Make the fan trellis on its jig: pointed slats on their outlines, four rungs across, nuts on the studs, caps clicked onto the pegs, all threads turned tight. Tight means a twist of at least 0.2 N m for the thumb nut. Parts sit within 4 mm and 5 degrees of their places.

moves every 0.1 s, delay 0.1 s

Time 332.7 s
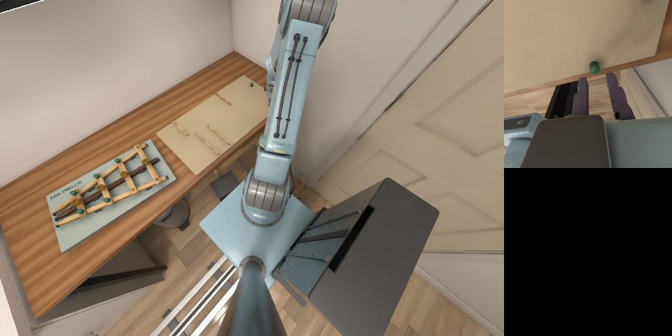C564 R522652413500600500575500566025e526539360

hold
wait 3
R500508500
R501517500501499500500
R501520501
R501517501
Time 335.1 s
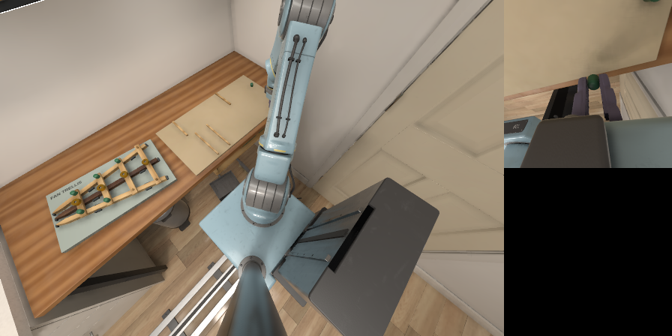C564 R522653414500600501574499567015e526540362

R467472474
R456484466
R451496462
R450501461
R449502460
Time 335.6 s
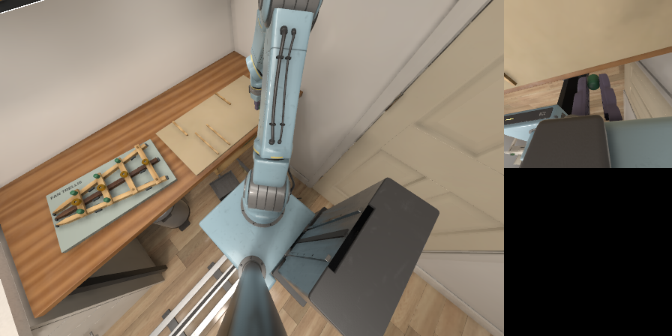C564 R502643398500600501574499567015e515528350

R449502460e473491486
R450501461e473492486
R450501461
R449501461
R449502461
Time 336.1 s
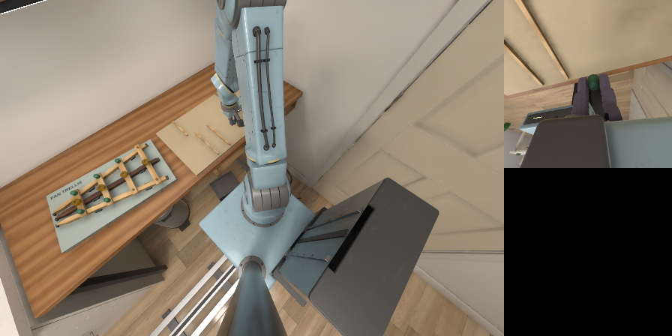C564 R474644375500600501574499567015e498523341

R450501461
R450501461
R449502461
R449502461
R450501461
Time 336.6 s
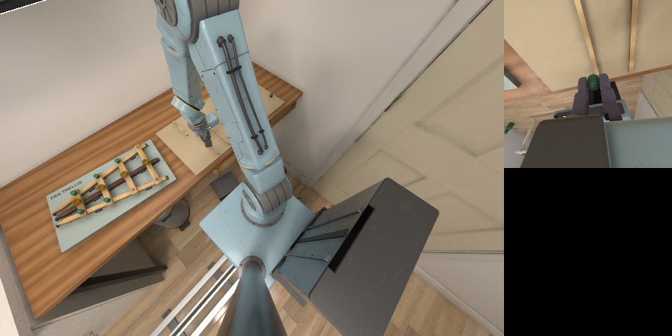C564 R446645354500600501574499567015e480522331

R449501460
R450501461
R450502461
R450502461
R449501460
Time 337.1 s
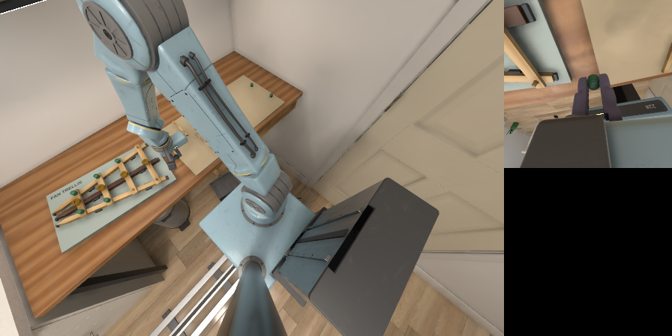C564 R418646332500600501574499567015e462525320

R450501461
R451501461
R452501463
R458501467
R465501473
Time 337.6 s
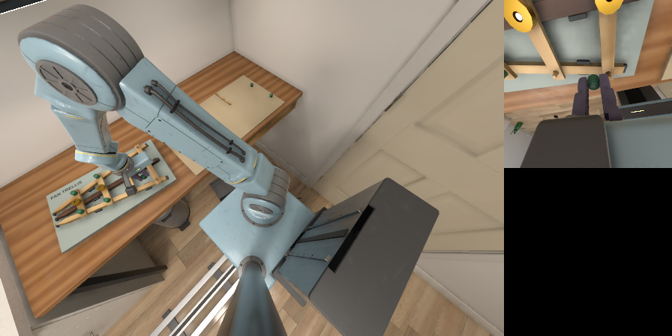C564 R392646310500600501574499567015e446533308

R474501480
R483501487e491508498
R491500493e496504501
Re499501501
hold
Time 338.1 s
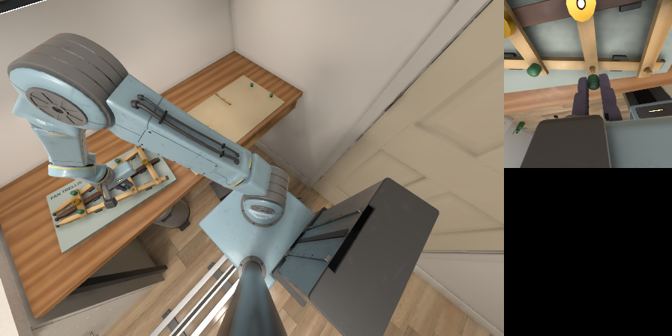C564 R381647302500600501574499567015e439538303

hold
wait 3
R500501500
R500504500
R500506500499500500500
R501506500
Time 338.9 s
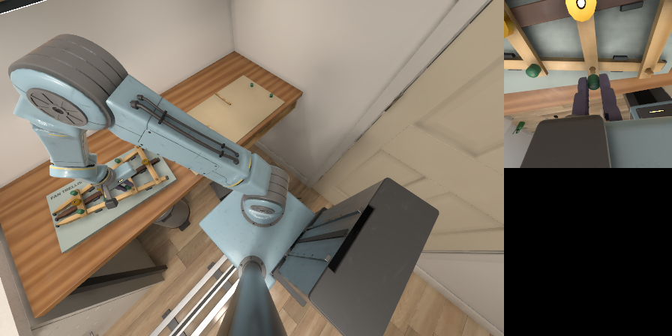C564 R381648302500600501574500567015e439538304

R501505500
R500505500
R499506500
R500506500
R500505500
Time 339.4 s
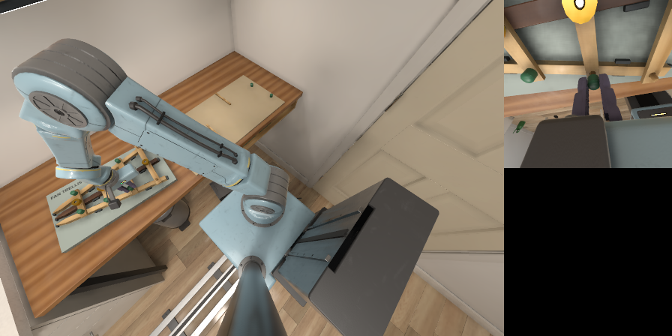C564 R381651302500600500574500567015e437540304

R500505500
R500506500
R500504500
hold
R500500500
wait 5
R500500500500500500510
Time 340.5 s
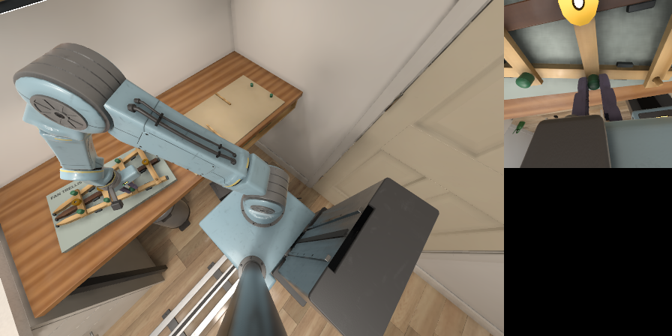C564 R381653302500600500574500567015e436541304

hold
hold
hold
R500497500
R499488500
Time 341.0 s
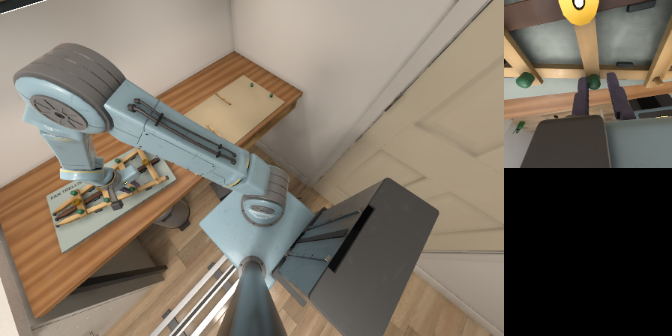C564 R381653302500600500574500567026e436541304

R501484501
R506491506
R509500508
R506504505
R502506501
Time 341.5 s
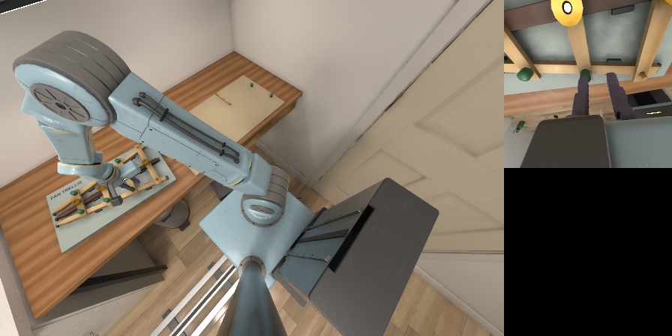C564 R384649304500600500574500567026e439538305

R499508500
R499511500
R500514500
R500516500
hold
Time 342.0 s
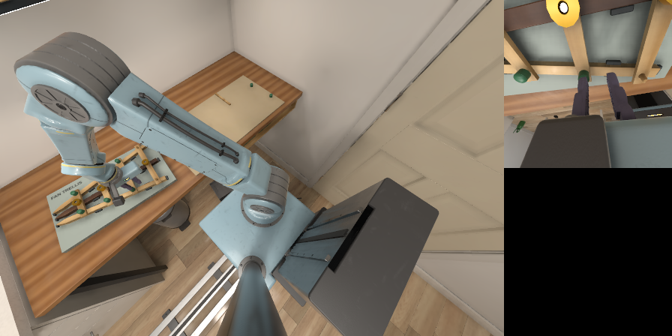C564 R383650305499600500574501567026e438539306

hold
R499507500
R499500500
R500494500
R501489502
R507483510
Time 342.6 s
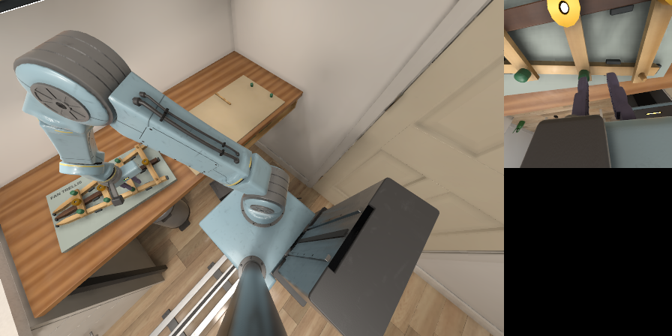C564 R384649304500600500574500567026e440538306

R515480521
R526487536
R535496548
R538501553
R539502553
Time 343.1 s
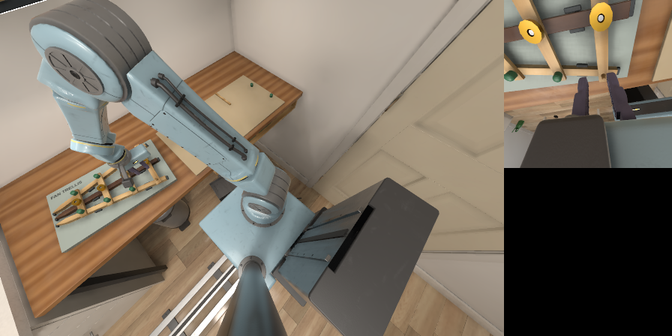C564 R395642320500600500574500567026e450531313

R539502552
R539502554
R538502552
R538502553
R539501553
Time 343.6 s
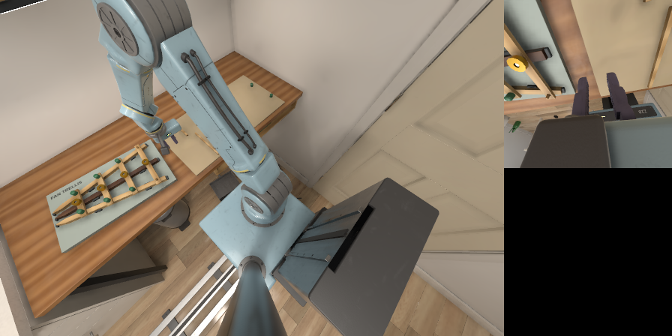C564 R416643349500600500574500567026e462528328

R538501553501499500500
R538502553
R539502553500500500500e527507530
R539502552
R539502553
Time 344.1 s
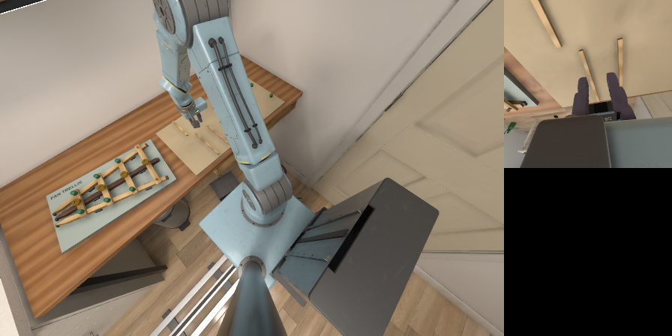C564 R437644378500600500573500568026e476530343

R538502552
R538502553
R538502553
R538502552
R538501553
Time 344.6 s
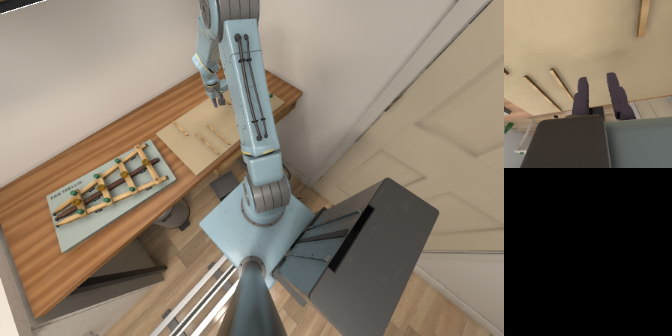C564 R458645408500600500574500568026e489537358

R539501554
R538502553
R538502552
R538502552
R536503550500499500500
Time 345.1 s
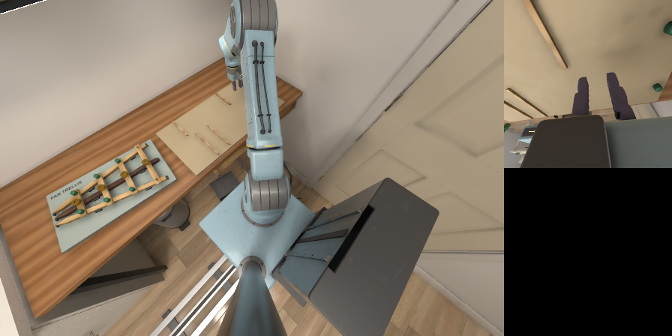C564 R479646437500600500574500568026e501550372

R531505544
R525508535501500500500
R516512522
R508514511
R503510504
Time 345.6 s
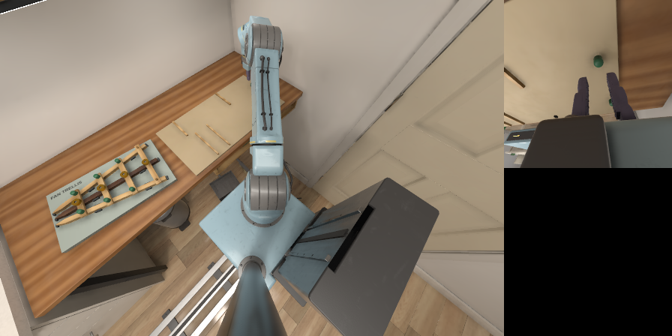C564 R495649458500600500573500568026e507569383

hold
hold
R499500500
hold
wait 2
R500510500500499500500
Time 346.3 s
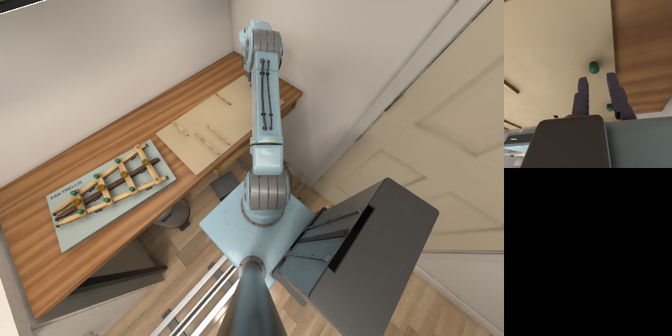C564 R496652460500600500573500568026e507571384

R500519500500498500500
R500521500
R500517501
R501510501
R501504501
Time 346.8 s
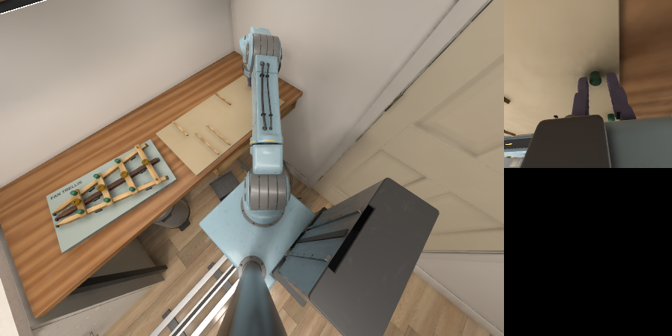C564 R496660460500600500572500569026e507576386

hold
R501500500500500500475
hold
R500500500
hold
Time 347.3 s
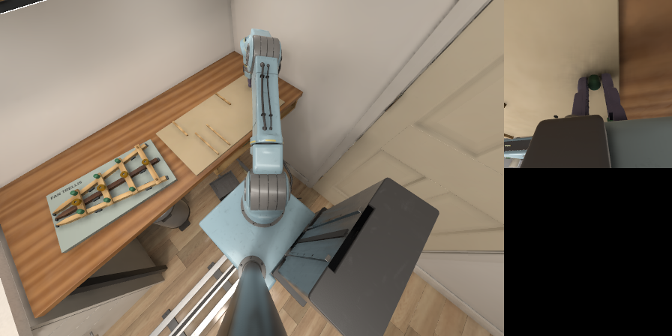C564 R496661460500600500572500569016e508576386

hold
hold
R500495500
R500488500
R500476500
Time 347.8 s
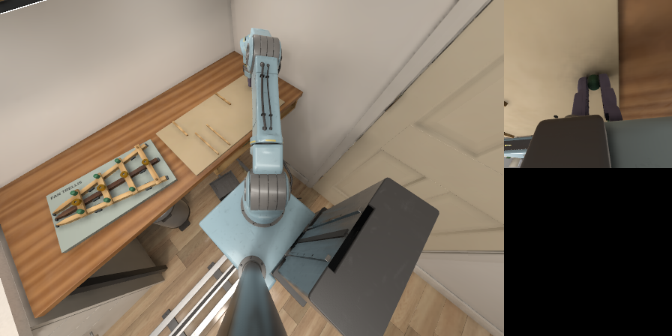C564 R496659460500600500572500569016e508576386

R496468497
R483466485
R469471473e490462481
R458483464
R454496460
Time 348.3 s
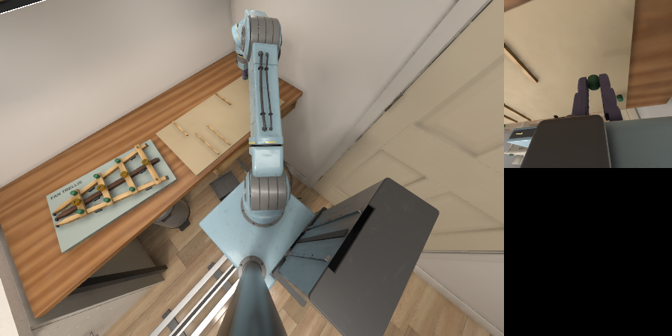C564 R487644452500600501572500569016e505562380

R451501458
R451501458
R452501458
R452502458
R451502458
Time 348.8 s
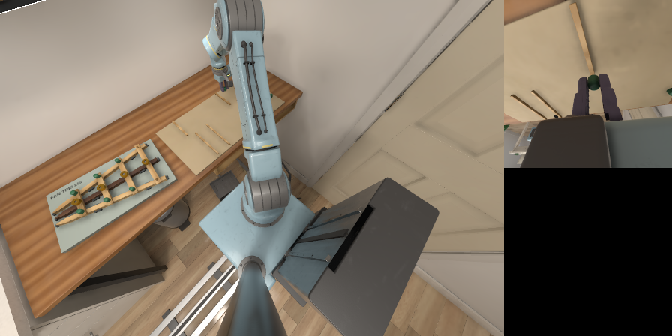C564 R460644428500600500572500569016e492548369

R452501458
R452501458
R452501458
R452501459
R452502459e473498484
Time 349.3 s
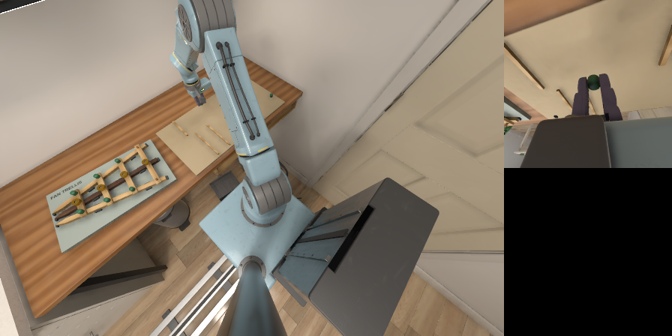C564 R433645405500600500572500569016e476542358

R452502459
R451502458499500500500
R452501458
R452501458
R452501458
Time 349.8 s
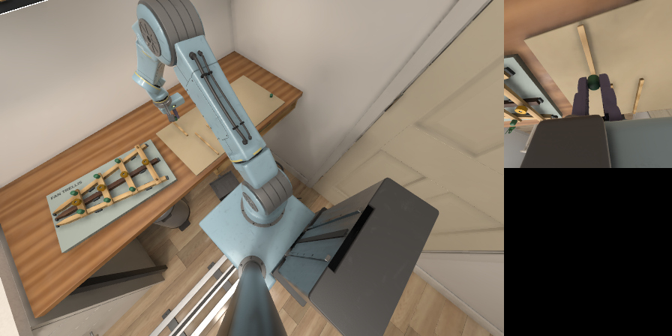C564 R407646382500600500572500569016e460542348

R451501458
R452502459
R455502461
R460501465
R466501471
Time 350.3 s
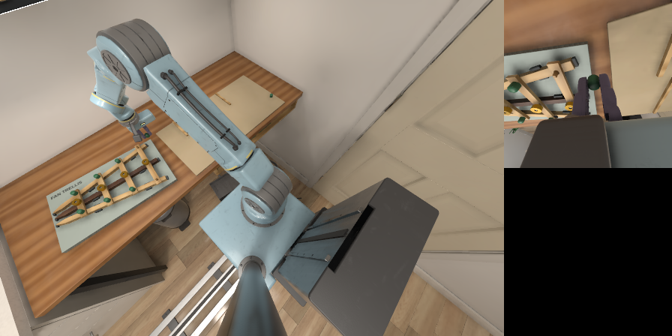C564 R381647359500600500572500569016e444547336

R475501479
R484501486
R492500493
hold
hold
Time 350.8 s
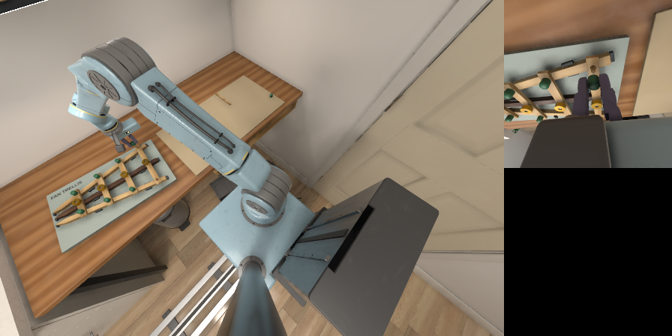C564 R371647350500600500572500569016e436551330

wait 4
R500501500
R500503500500500499500
R500505500
R500506500
R500506500
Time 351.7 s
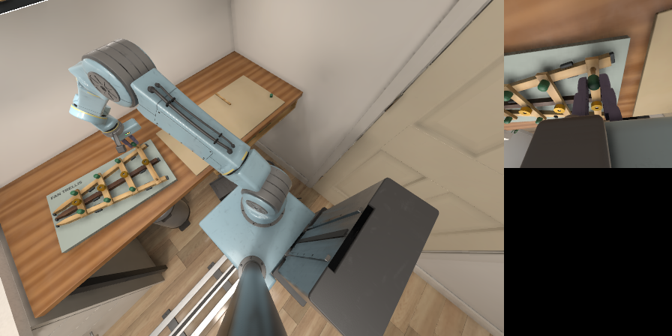C564 R371649350501600500572500569016e436552330

R500506500
R500505500
R500505500
R500506500
R500506500
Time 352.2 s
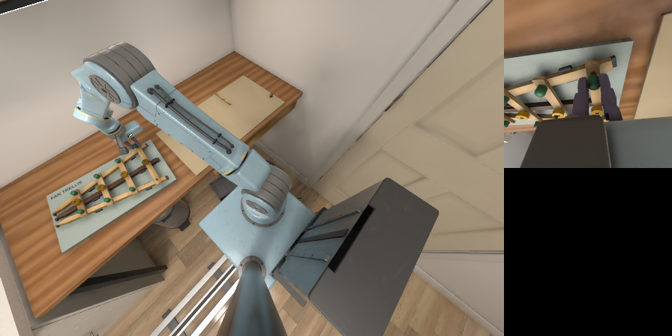C564 R371652351500600500572500569016e435554330

R500506500
R500504500
hold
hold
R500501500500500500510
R500501500500500500509
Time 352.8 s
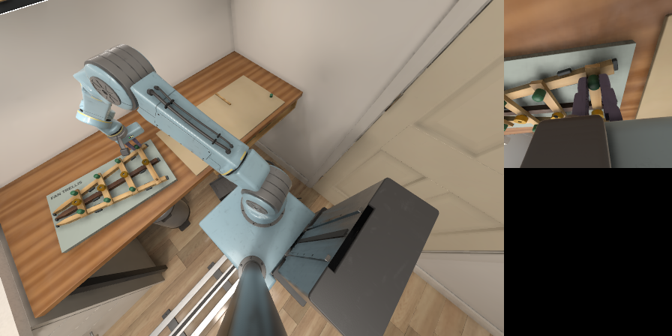C564 R371653351501600500572500569016e434555330

hold
hold
R500496500
R499487499
R501482500
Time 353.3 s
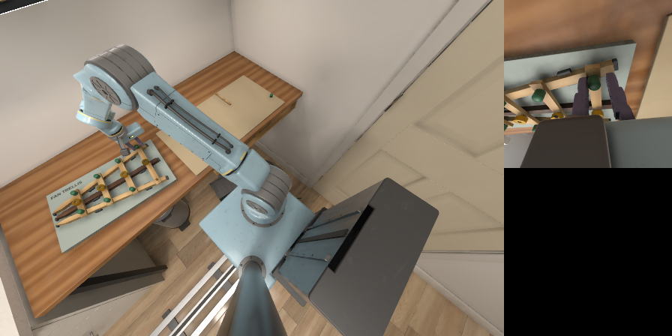C564 R371653350501600500572500569025e434555330

R506489505
R509499509
R506505506
R501507502
R500509500
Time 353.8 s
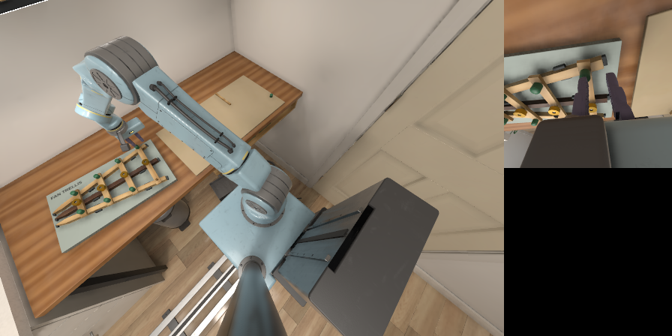C564 R373649353501600500572500569025e437552331

R500512500e498507505
R500515500
R500517500
hold
hold
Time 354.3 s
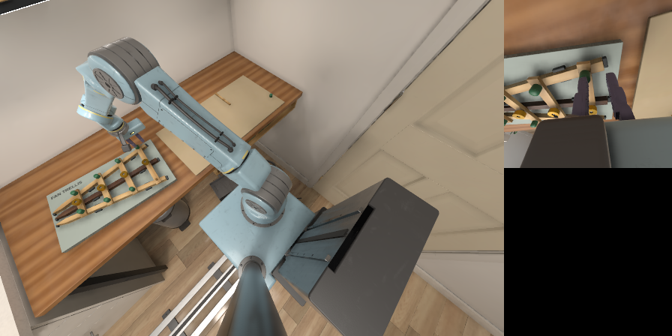C564 R373650353499600500572501569025e436553333

R500508500
R500499500
R500494500
R502488501
R510482506
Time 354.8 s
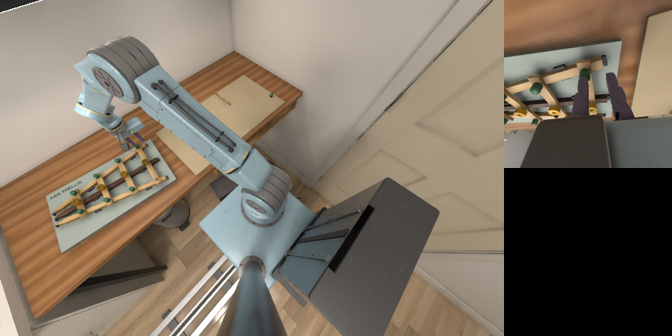C564 R373648353501600499572500569025e437552332

R522480513
R538487521
R550496528
R556501532
R555502532
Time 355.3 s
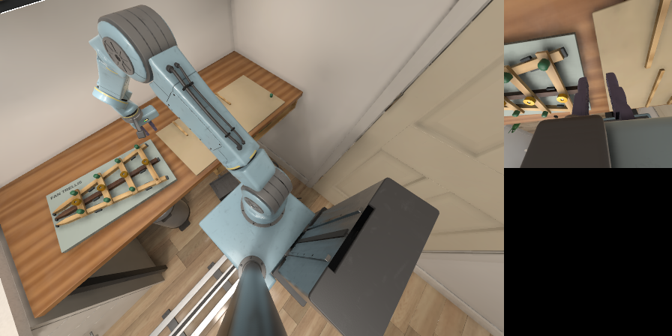C564 R392642363500600500572500569025e449542335

R556502532501500500500
R555502531
R555501531500500500500
R555501532
R556502532
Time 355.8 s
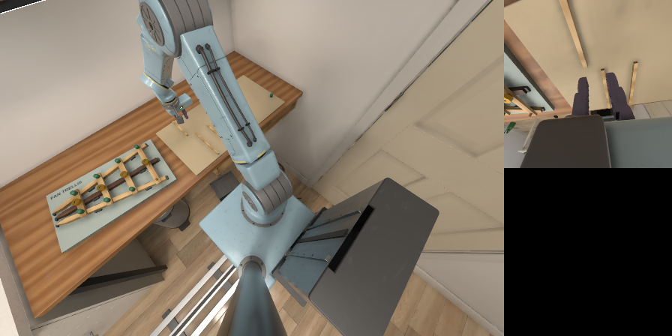C564 R423643381500600500572500570025e466535343

R555502531
R555502531
R556502532e535500517
R555502531
R555502531500499500500
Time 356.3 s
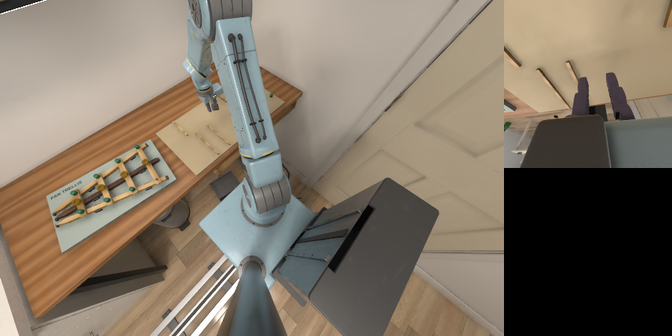C564 R453644399500600500572500570025e484534352

R555501531
R555501532
R556502532
R555502531
R555502531
